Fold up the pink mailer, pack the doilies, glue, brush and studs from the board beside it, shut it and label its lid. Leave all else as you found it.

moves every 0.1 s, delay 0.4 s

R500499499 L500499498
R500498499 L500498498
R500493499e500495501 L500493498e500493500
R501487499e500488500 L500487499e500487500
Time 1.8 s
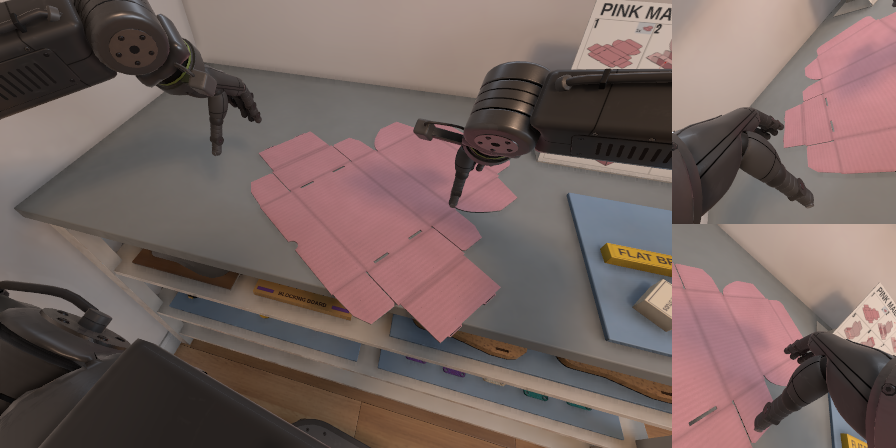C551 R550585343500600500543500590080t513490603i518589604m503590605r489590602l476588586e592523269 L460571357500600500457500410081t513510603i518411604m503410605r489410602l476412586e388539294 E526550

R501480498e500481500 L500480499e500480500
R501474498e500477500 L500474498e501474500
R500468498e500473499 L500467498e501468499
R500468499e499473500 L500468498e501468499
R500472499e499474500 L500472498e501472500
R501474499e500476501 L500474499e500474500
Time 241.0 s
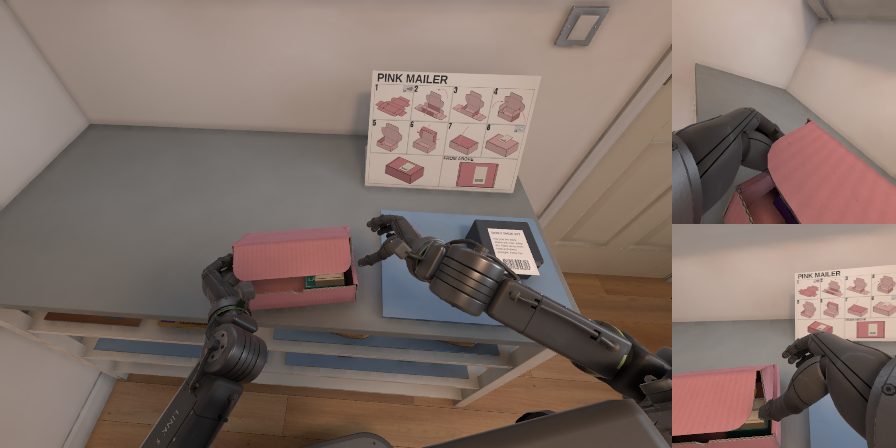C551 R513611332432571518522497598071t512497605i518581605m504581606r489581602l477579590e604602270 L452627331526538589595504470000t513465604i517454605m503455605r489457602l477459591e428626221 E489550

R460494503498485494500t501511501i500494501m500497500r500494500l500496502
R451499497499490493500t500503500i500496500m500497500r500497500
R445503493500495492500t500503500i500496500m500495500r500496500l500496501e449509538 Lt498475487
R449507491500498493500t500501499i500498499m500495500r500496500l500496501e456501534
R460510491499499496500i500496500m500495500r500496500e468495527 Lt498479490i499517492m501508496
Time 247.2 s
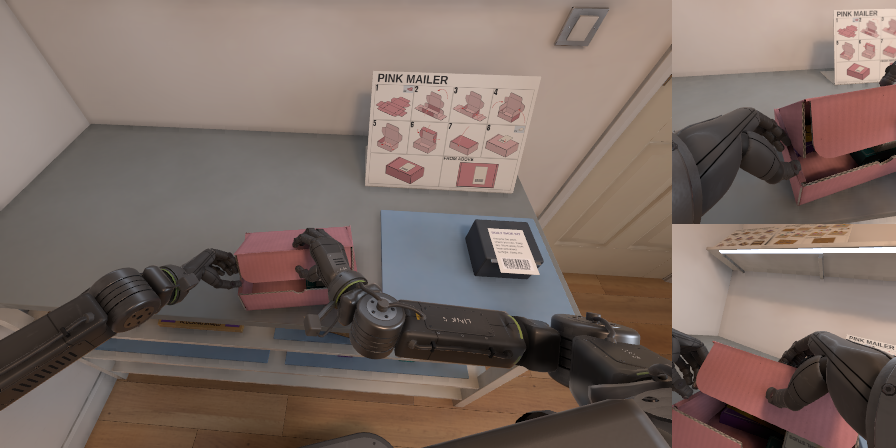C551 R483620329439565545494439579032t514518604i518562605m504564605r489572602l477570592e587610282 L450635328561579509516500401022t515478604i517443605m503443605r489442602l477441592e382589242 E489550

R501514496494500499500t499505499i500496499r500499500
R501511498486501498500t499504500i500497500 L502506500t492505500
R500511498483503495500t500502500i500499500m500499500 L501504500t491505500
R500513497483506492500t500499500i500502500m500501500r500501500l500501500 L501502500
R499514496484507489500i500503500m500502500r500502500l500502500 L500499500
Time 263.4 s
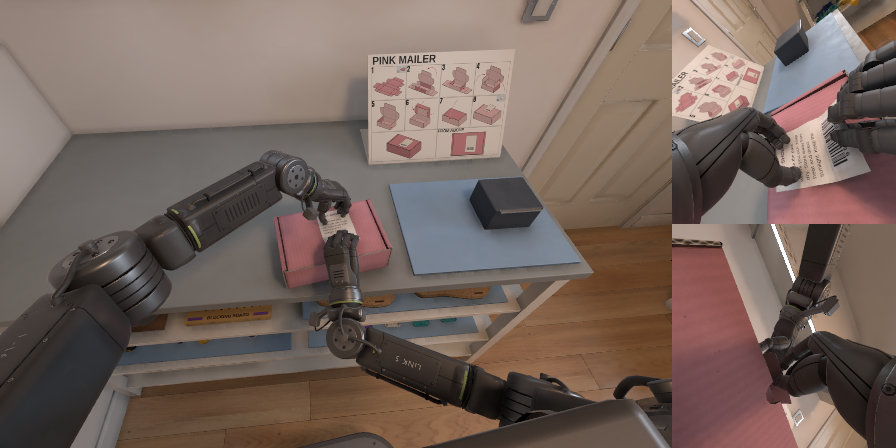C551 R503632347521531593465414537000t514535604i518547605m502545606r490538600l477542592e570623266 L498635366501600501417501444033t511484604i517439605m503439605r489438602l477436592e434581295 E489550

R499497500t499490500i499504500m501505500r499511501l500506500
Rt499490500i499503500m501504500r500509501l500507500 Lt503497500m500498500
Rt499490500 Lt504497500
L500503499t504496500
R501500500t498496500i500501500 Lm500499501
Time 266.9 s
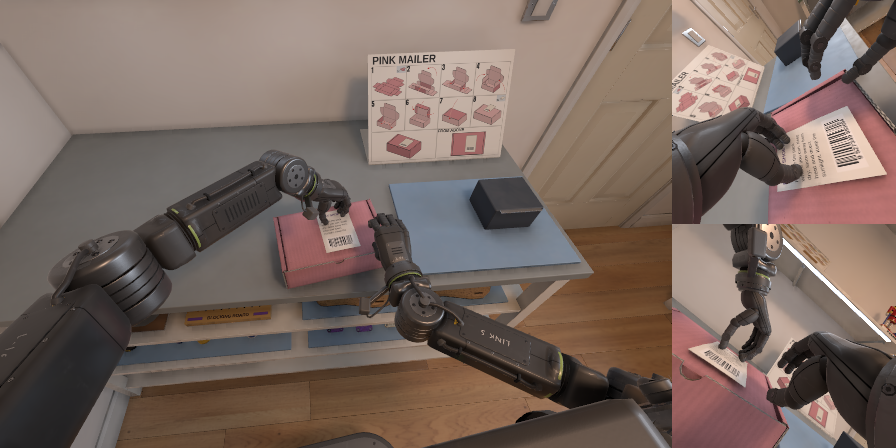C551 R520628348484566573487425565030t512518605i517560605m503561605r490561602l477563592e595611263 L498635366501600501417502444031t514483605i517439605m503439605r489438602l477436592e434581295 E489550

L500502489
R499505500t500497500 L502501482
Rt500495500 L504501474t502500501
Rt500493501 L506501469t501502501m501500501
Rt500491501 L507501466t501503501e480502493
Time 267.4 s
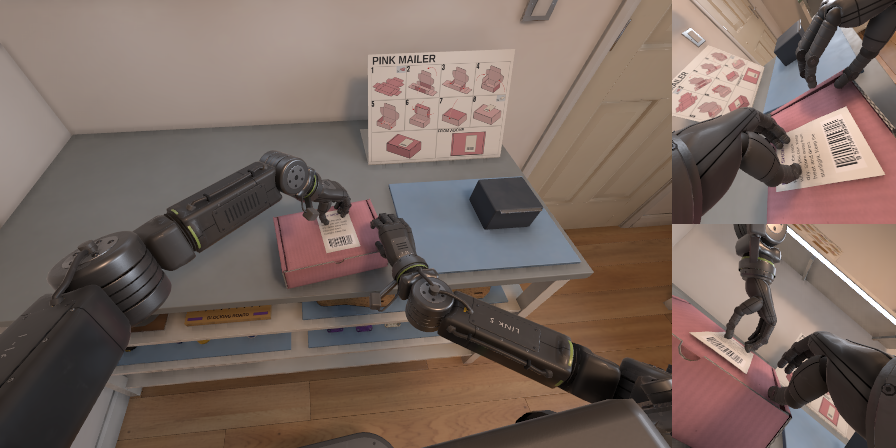C551 R522633350480570568484429569025t513522604i517560605m503561605r490561602l477563592e598608265 L498635365501600501417502444029t513480604i517439605m503438605r489438602l477436592e433582295 E489550

Rt500490502 L508501466t500503500
Rt500489502 L509502468
Rt500488502 L510501475t499502500
Rt500487502 L512501485
Rt500486502 L511501498
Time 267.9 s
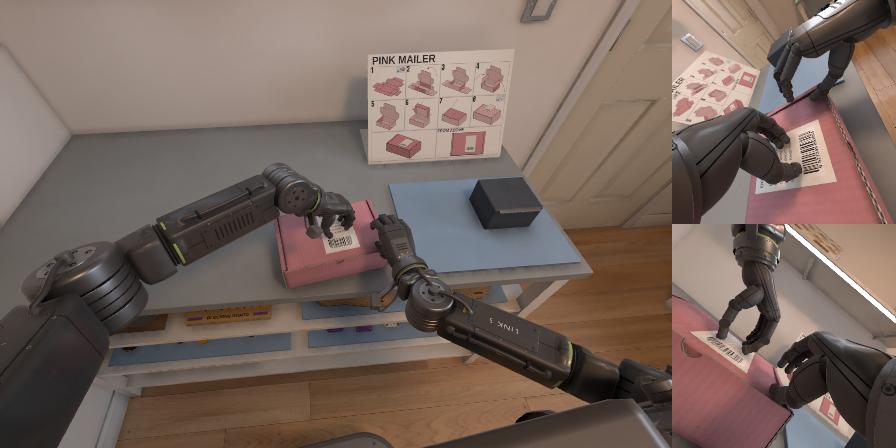C551 R522633351480571568484429569024t513523603i517560605m503561605r490561602l477563592e598609265 L501635355501600502417502444030t514481605i517439605m504438606r489438602l477436592e427583292 E489550

Rt500485502 L507500510t499500500m499500500
Rt500484502 L501500521m499499500
L496500528m499498500
Rt500483501 L492500532
Rt500482501 L491500533
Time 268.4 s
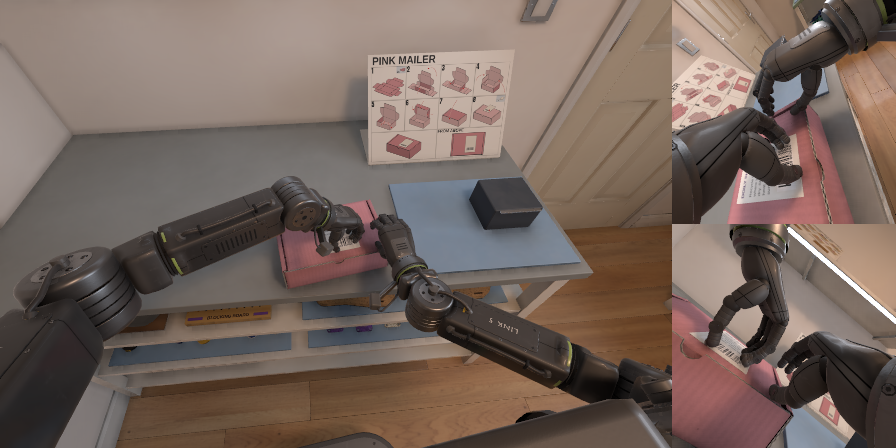C551 R522633351480570568484429569025t513523604i517560605m503561605r490561602l477563592e598609265 L505635349501600501417502444032t513484605i517439605m504439605r489438602l477436592e426584292 E489550

Rt500481501 L490500534t498499500m500499500
Rt500480501 L490500534
L492501528t498498499
Rt500479501 L494501518
Rt500478501 L497501508
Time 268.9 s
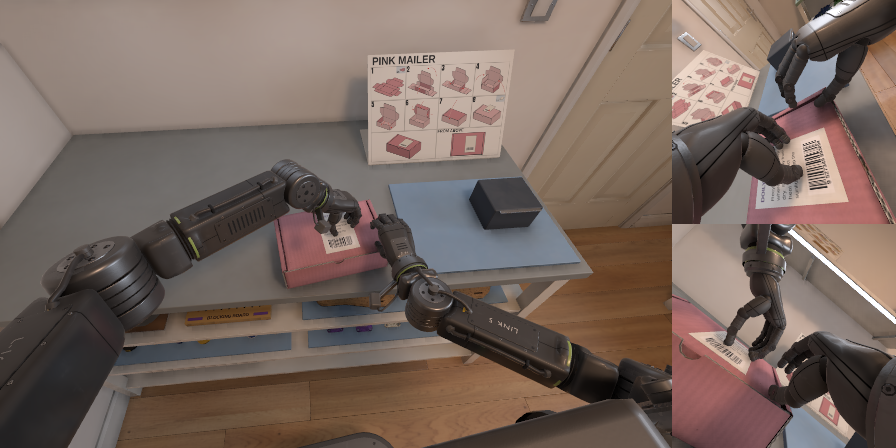C551 R522633351480570568484429569026t513522604i517560605m503561605r490561602l477563592e598609265 L504635360501600500417501444032t514484605i517439605m503438605r489438602l477436592e432583294 E489550

Rt500477501 Lt498499500
Rt500477500 Lt498500500
Rt500476500
R499503499t500476500 L498499500
R499497499t500475500 L496491499
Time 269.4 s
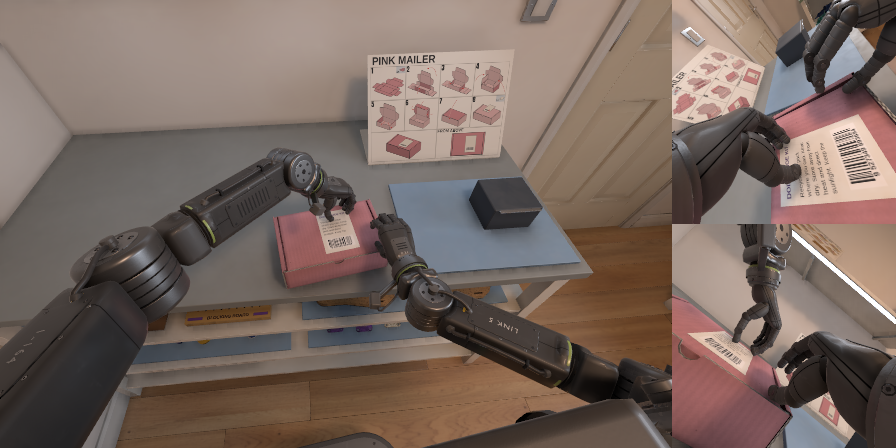C551 R522633351480570568484429569026t513521604i517560605m503561605r490561602l477563592e598609265 L501635369501600501417502444031t513482604i517439605m503438605r489438602l477436592e440581296 E489550

R500490499t500471499i500504500m500504500r500504500l500504500 L492481497500499499500t499504501i500496501m500495501r500496500l500497500
R502484499t500469498i500505500m500505500r500505500l500505500 L482475492500497498500t501505500i500495500l500496500
R507481499499500499500t500473497 L469475486501495497500m500497500e453493493
R514480500498500499500t499481496 L456478480501493496500t501502500
R521480502497500498500t498492497e523473508 L447480476501492494500
R529480503495500498500t499509501 L442482474501491493500
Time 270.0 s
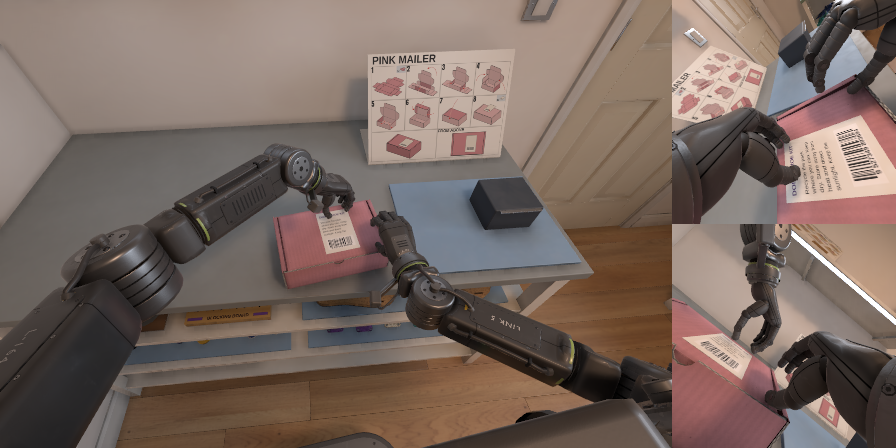C551 R522630351480571568484429569043t514507605i517563605m503564605r490564602l477566592e599607265 L499630368502600501418502443037t511485604i517436606m503435606r489435602l477434592e435579295 E489550

R534480504494500498500t499518503 L441482474500491493500
R537480505494500498500t500518503 L441483474500491493500
R536481505494500498500t500514501 L444484475500491494500
R525486503 L459489482500493496500
L477493489
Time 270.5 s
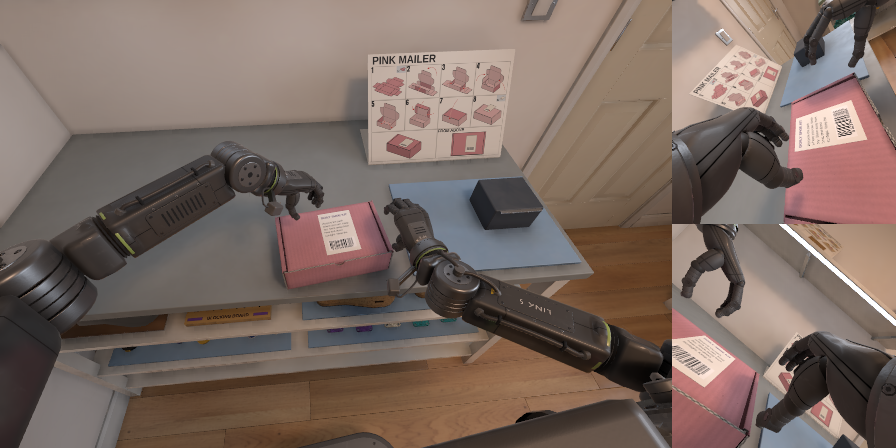C551 R530623351481574565483433572057t512495603i517565605m503566605r490566602l477568592e606600267 L481623360508600504425509435040t512487604i517434605m503434605r489434602l477432592e414578289 E489550

R505497500
hold
hold
hold
hold
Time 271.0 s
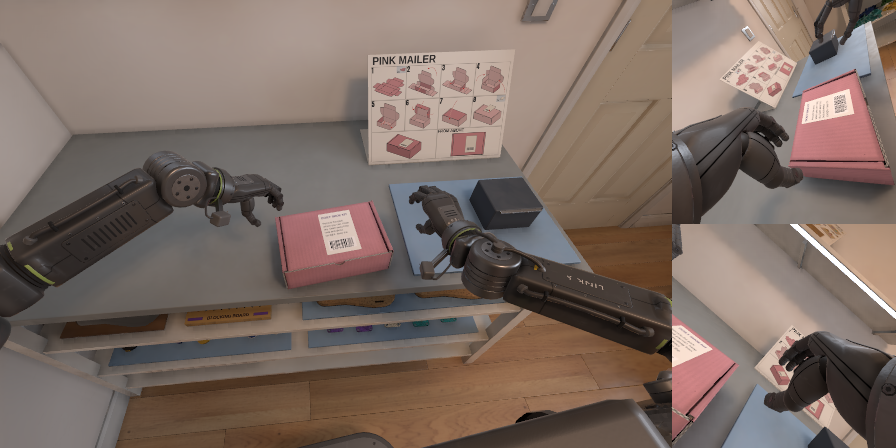C551 R541617353482578560481438576040t512512605i517565605m503566605r490566602l477568592e616585268 L464618353514599506432514428040t512487604i517434605m503434605r489434602l477432592e396578276 E489550

R499499498 L499500499
R499500498
L499500499
R499500498
hold
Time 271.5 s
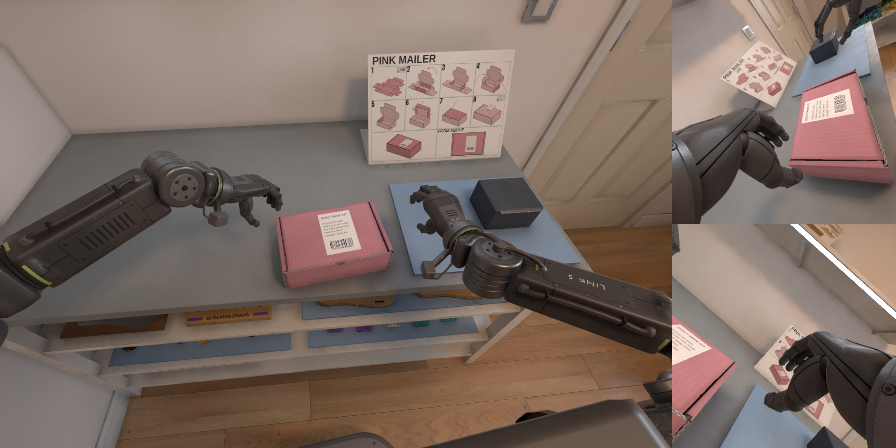C551 R541617353483578560481438576040t512512605i517565605m503566605r490566602l477568592e616584268 L464618353514599505432514427040t512487604i517434605m503434605r489434602l477432592e396578276 E489550

hold
hold
hold
hold
hold
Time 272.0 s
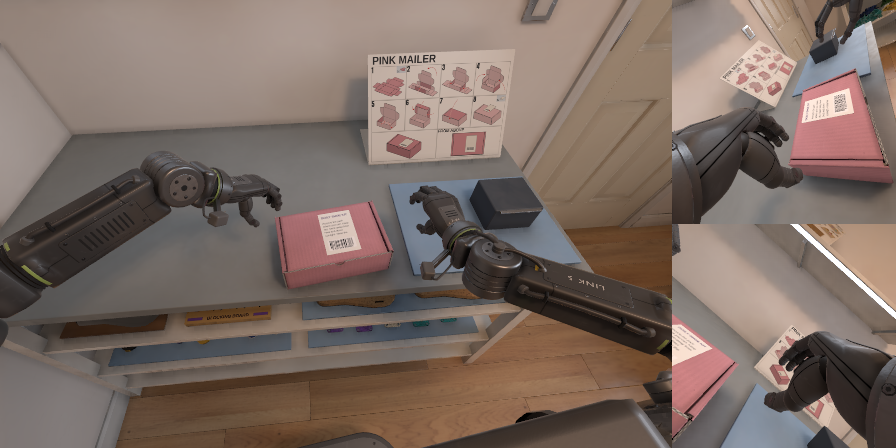C551 R541618353483578560481438576040t512512605i517565605m503566605r490566602l477568592e616585268 L464618353514599505432514427040t512487604i517434605m503434605r489434602l477432592e396578276 E489550

done
